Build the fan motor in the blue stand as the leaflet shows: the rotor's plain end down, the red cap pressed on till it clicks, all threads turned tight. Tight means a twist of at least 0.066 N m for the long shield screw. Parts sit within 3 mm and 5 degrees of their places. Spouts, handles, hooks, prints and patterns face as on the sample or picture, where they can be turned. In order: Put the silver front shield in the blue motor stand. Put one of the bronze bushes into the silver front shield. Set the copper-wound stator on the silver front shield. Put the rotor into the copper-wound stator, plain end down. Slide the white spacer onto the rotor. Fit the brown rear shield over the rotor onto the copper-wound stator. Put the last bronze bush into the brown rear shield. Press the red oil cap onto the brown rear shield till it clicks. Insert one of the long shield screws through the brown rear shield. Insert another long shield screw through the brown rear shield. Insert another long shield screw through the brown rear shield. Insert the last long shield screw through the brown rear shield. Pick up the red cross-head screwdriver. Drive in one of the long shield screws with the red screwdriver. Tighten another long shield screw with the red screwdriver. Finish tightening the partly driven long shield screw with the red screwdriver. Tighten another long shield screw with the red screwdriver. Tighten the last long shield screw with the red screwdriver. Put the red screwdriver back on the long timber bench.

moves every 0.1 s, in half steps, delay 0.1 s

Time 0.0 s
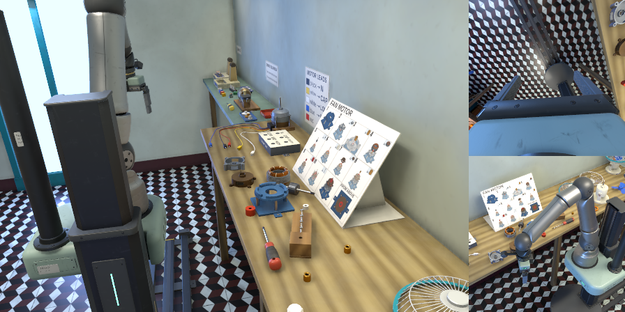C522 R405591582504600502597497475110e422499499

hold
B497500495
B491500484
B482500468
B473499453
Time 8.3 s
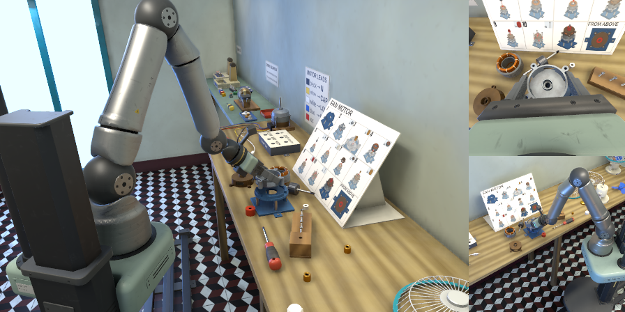C522 R522633517571564528536500407078e457510481

R506510487
R503506497
R502504501
hold
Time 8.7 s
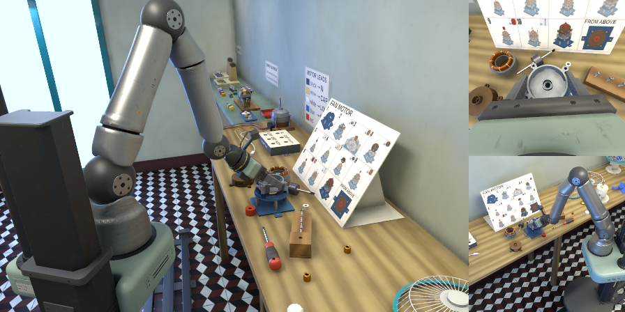C522 R523634516571564529537500407078e459511481

R500500500
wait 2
R500506500
R502512501
R502514501
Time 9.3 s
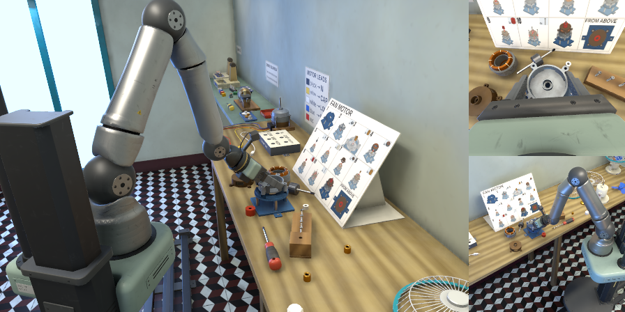C522 R523636516571564529537500407078e460512482

R500512500
R500510500
R500510500
R500508500
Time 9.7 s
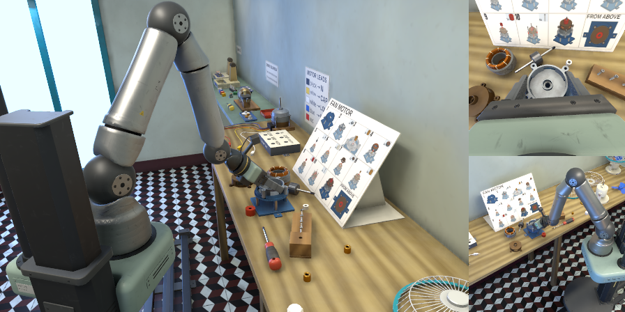C522 R523638516571564529537500407078e462514483

hold
hold
R500500500
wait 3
R500500500500500500511
hold
hold
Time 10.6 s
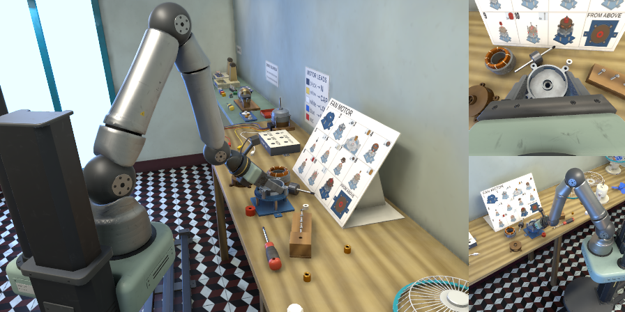C522 R523638516571564529537500407089e462514484

hold
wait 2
R496480499
R493456496500502500490
R500434484500508500500
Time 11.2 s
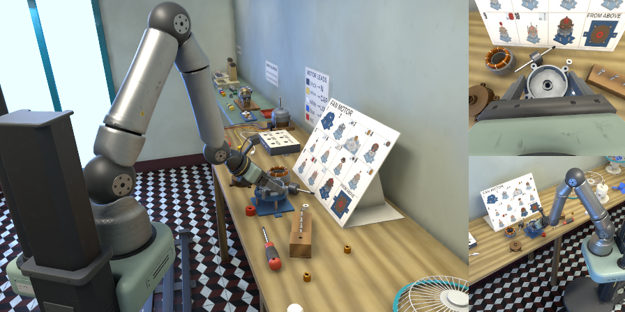C522 R523635516571564528537500407089e458510480

R515428469500514500490
R527440455500522500500
R535460445500530500494
R541490439500534500500
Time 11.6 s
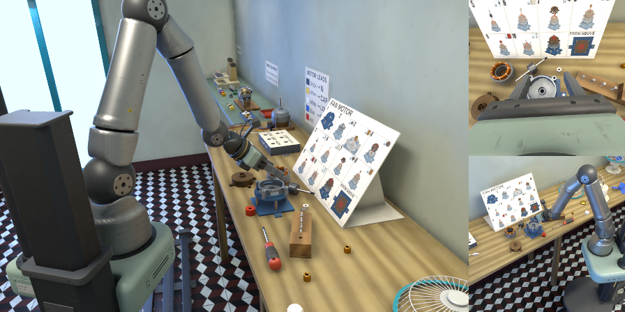C522 R527622508574564519524500403063e449504472

R543516431500536500494
R546528428498538499500
R544528429498538499495
R542526430500538500500
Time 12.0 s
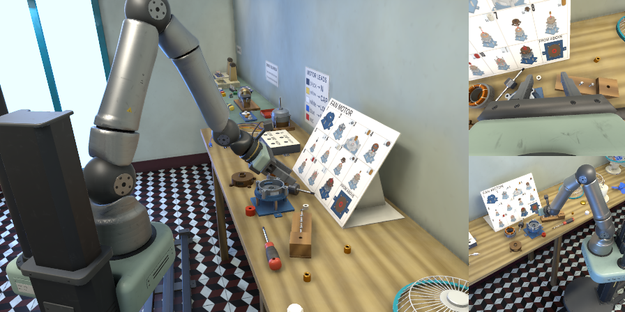C522 R537625493576564498497500400052e455507476

R542526428500538500494
R542528430500538500500
R539528432500538500494
R540528430500538500500
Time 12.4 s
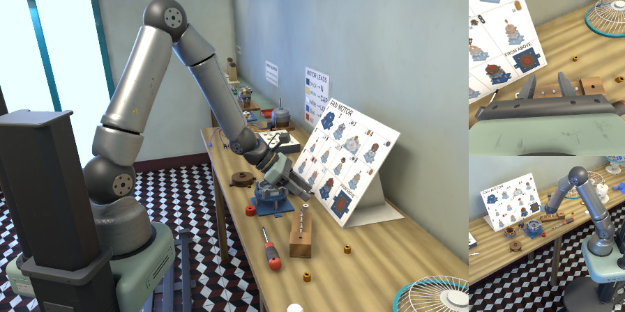C522 R546631477572565476468500405040e464514482

R540528430500536500494
R540528430498536499500
R539526432498536499500
R535526439500534500500
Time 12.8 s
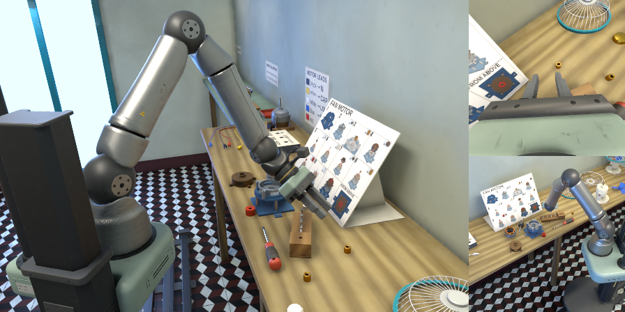C522 R555637462563564456443500418034e474522486

R529526448500530500500
R521520462500522500500
R513514476500512500500
R506508487500506500500
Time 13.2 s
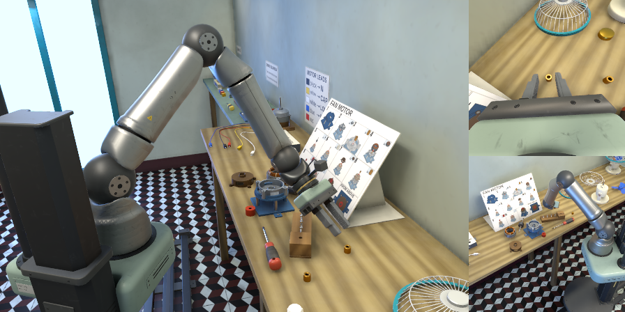C522 R561642451553564445428500431034e481528486

R503506497
hold
hold
hold
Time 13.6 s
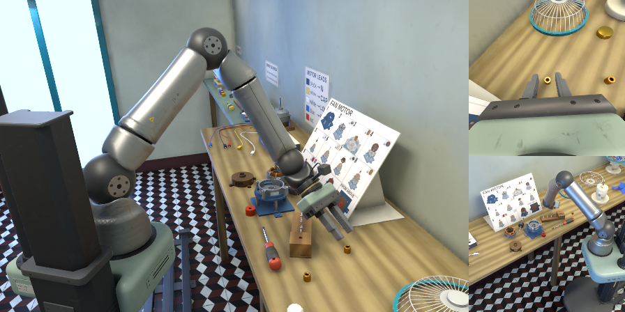C522 R561643451552564444427500432034e482529486

R505512497
R508522492
R509526490
R506526491
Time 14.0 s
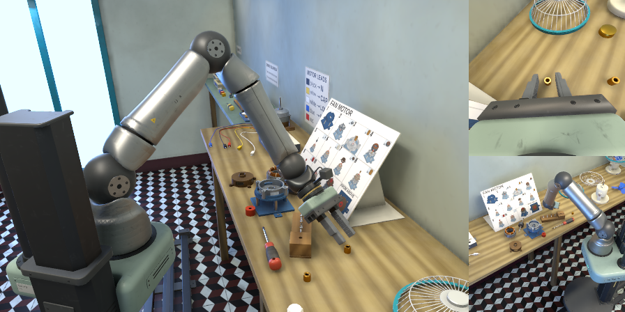C522 R562647449552564444427500432034e485532487

R505522495
R505516495
hold
hold
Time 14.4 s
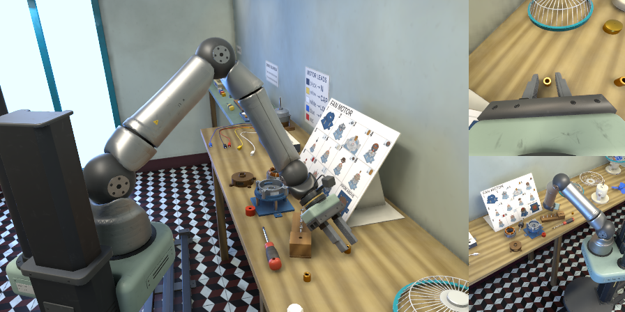C522 R563651448552564444427500432034e487535488

hold
R499500502500500500474
hold
R500500500
hold
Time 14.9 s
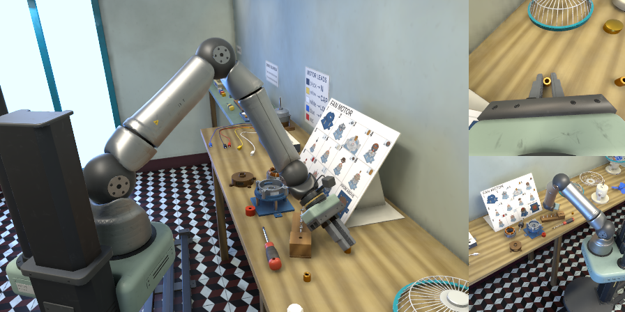C522 R563651448552564444427500432016e487535488

hold
hold
R497482505500498500500
R491462516500494500500
R477448537500486500500
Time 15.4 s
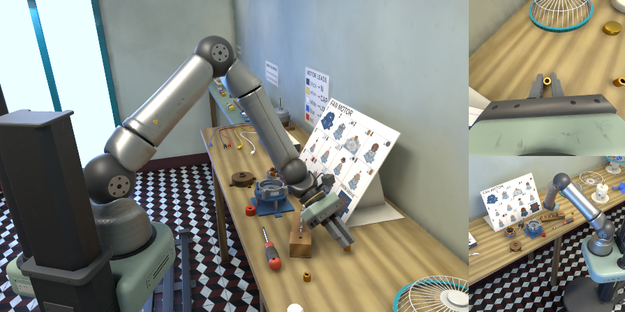C522 R562647450553565445428500430016e484532487

R464446559500478500500
R453456576500472500500
R448468585500468500500
R447474587500466500500
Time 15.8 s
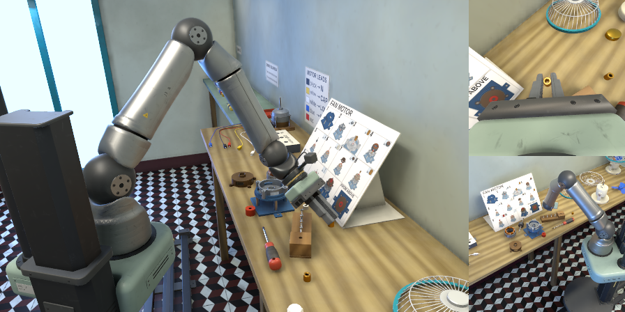C522 R553637466563565457444500417016e470521488

R445474589500466500500
R445474589500466500500
R444474591500466500500
R444474591500466500500
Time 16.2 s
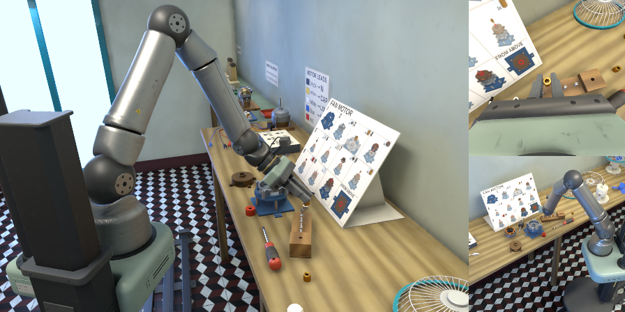C522 R540631485572564475467500405016e458513486

R444476591500466500500
R445482589500468500500
R449488583500468500500
R455504573500472500500
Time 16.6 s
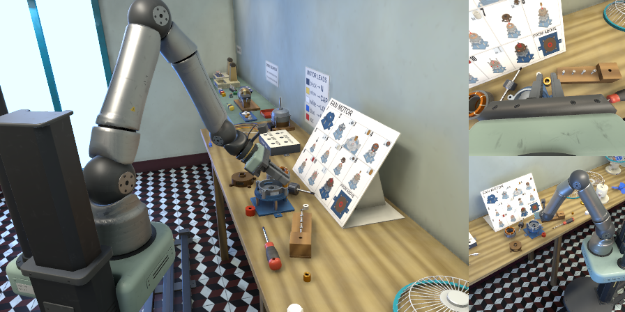C522 R528627505576564494492500400016e449509484

R464522559500478500500
R475528541500486500500
R483524524500490500500
R495514511
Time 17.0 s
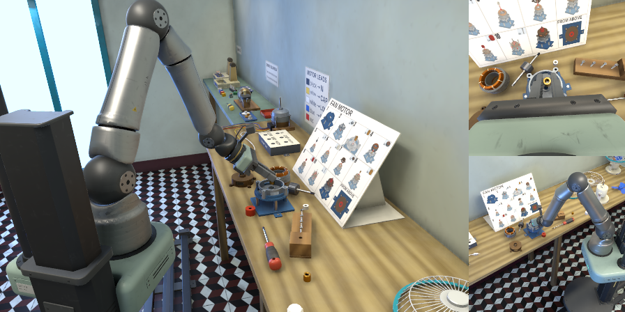C522 R522632514577564503505500400016e449511489

R501510502
hold
R500502500
hold
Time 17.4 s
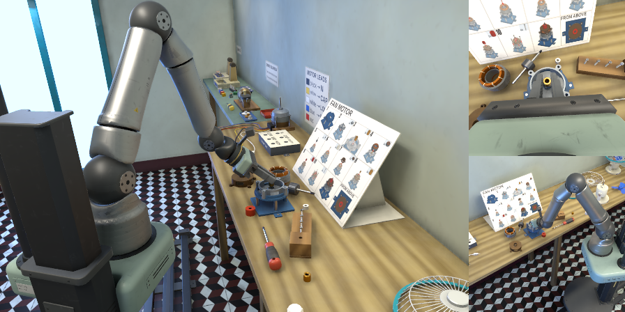C522 R522633515577564504505500400016e450512490

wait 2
R500508500501500502500
R500516500
R500516500
R500514500
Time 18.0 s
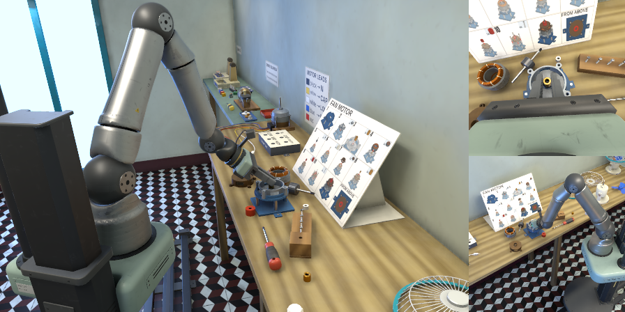C522 R522636515576565504505500400016e451514491

R500514500
R500516500
R501516498
R501520498
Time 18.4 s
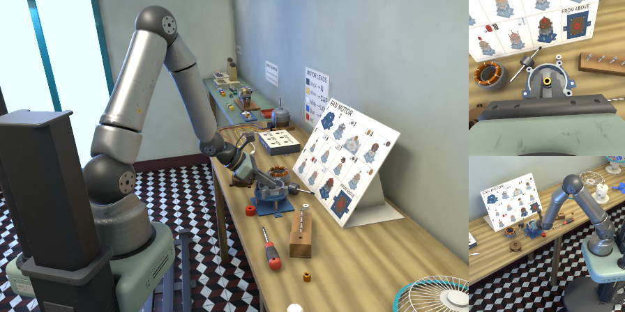C522 R522637515577564504505501400016e452515493

hold
R500522500
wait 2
R501526498
R501528498
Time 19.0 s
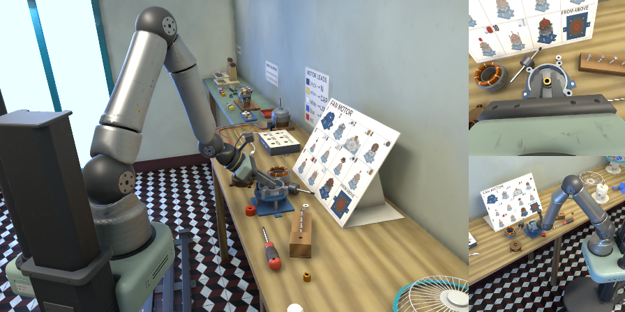C522 R522637515578563504505501400016e453516494

hold
R501528498
hold
hold
R500520500
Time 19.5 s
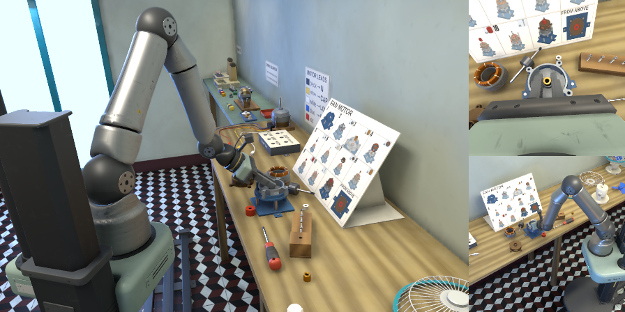C522 R522638515578562504505501400016e453516494

R500512500
R498506499
R498502499
hold
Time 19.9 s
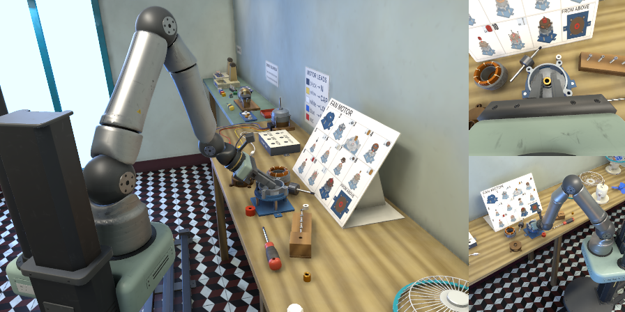C522 R522638515576564504505500400016e452515493

R501500498
hold
hold
R500502500500500500511
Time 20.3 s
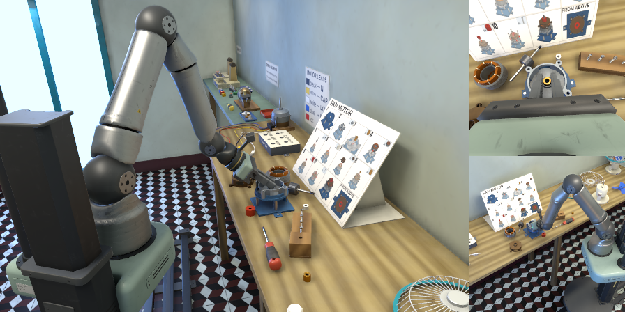C522 R522638515576565504505500400016e452515493

hold
hold
R500500500
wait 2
R496482501
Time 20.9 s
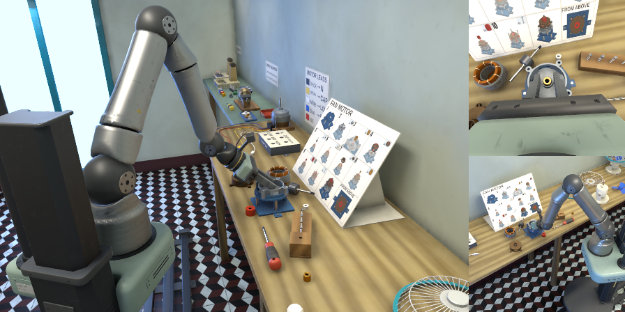C522 R522638515576565504505500400027e452515493

R494462507500498500518
R499450533500492500500
R509452560500484500526
R511476582500480500500
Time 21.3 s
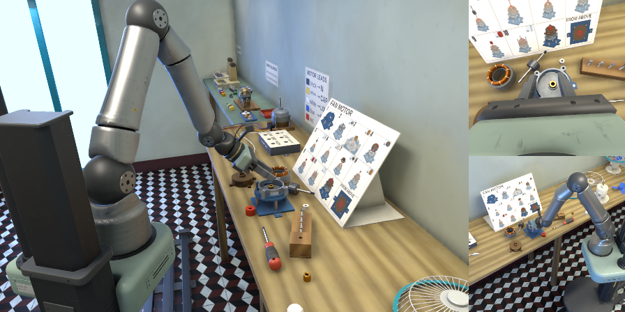C522 R522628522576565509511500401064e447510487

R515504591501478498518
R515526597501476498500
R514536593500476500514
R513536584500478500500
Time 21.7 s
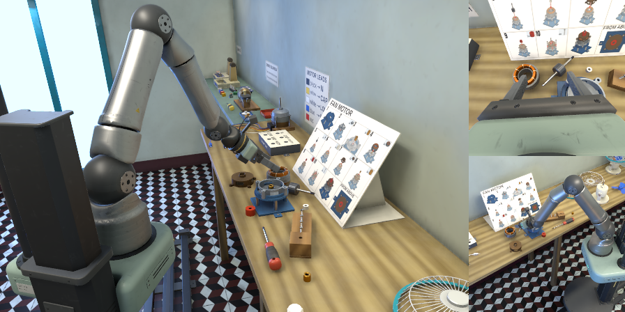C522 R525632542573565521528500404096e451516495

R511530573500480500505
R507522552500486500500
R504514532502492501500
R502508517
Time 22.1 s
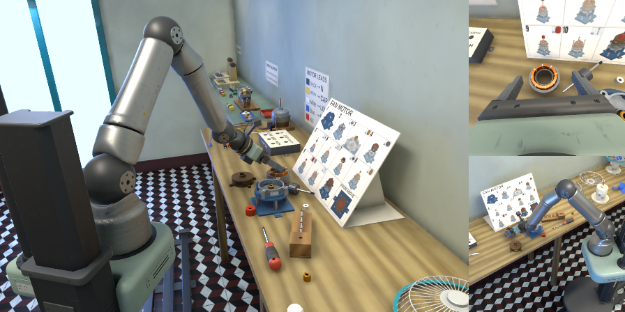C522 R527637554571565529538500408101e455522501

R503506505500498500500
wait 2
R500500500
hold
R502504501
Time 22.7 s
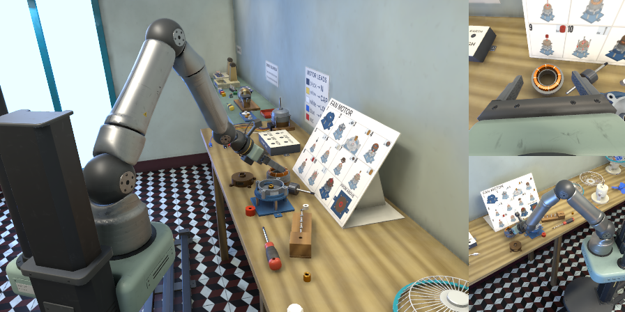C522 R527638555570565530539500408101e455523501

R507518504
R515534506
R519544507
R517546507
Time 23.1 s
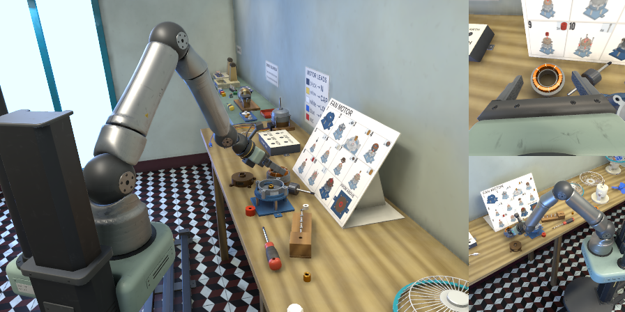C522 R530643555570565530539500408101e459528505

R513536506
R510524503
R503510503
hold
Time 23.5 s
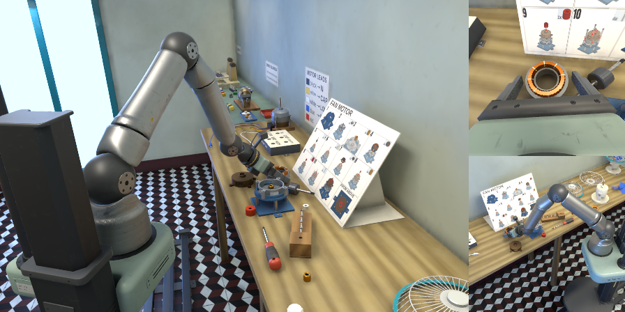C522 R532650557570565530539500408101e463532507

R500500500
R500500500500500500472
R500500500
hold
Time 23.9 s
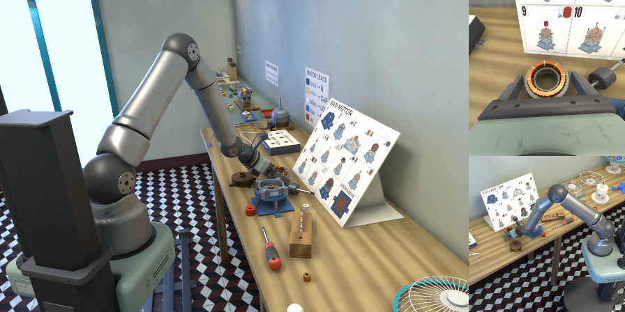C522 R532650557570565530539500408083e463532507

hold
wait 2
R499482496
R498462491
R496434478501504498500
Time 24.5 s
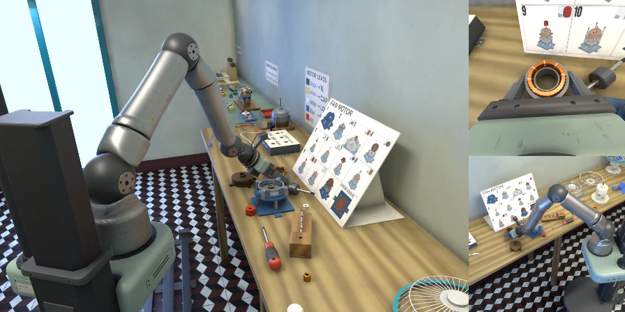C522 R532648556570565530539500408083e462530505

R490418462501506498500
R487418449502508499500
R486430438502510499500
R482448429500510500500
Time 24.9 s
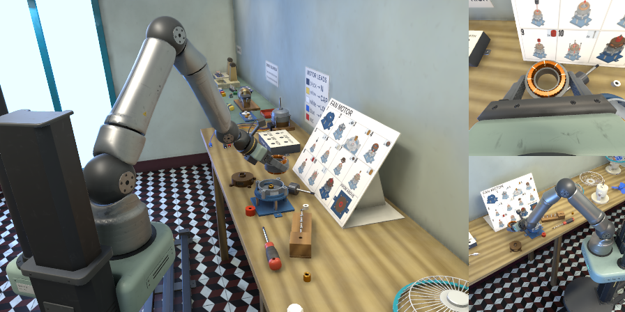C522 R530633547571565527534500406083e454517495

R481462418500512500500
R481476410500514500500
R479490409501514498500
R481502418501512498500
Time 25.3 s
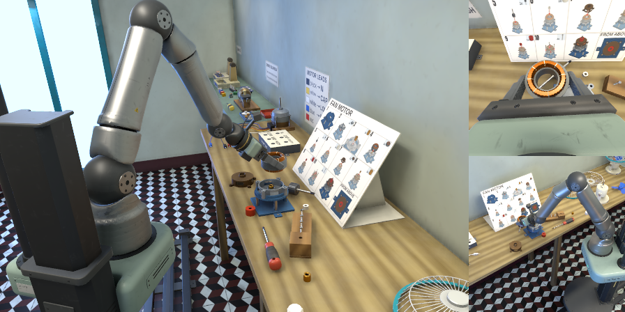C522 R525626529573565520526500403083e450509485

R483508433500510500500
R488508453
R492508469498504499500
R496506482
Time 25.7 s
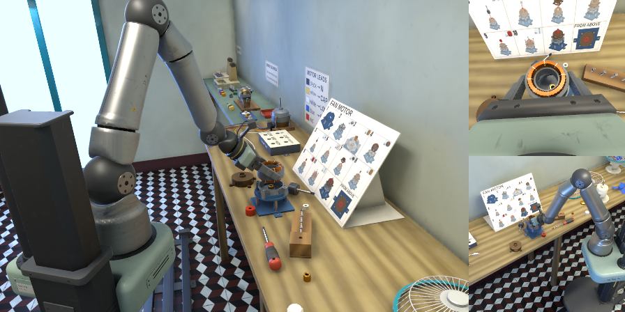C522 R522628516574565516520500402083e450508482

R499504496501502498500
hold
R500498500
hold
